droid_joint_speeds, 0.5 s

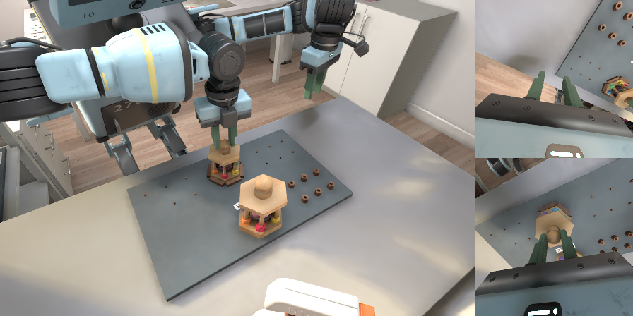R joints 150 4 -98 88 -65 85 98, 466 54 120, 0 0 -100, 28 96 0, 26. L joints 142 60 -82 104 104 -110 55, 487 334 167, -1 0 -100, 14 -99 0, 35. Torso joints 270. Base. Camera 850 -210 531, -56 44 -71, 62 79 1

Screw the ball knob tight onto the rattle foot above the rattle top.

[0.00, 0.00, 0.00, 0.00, 0.00, 0.00, 0.01, 0.62, 0.00, 0.00, 0.00, 0.00, 0.00, 0.00, 0.00, 0.68, 0.000, 0.000, 0.000, 0.000]
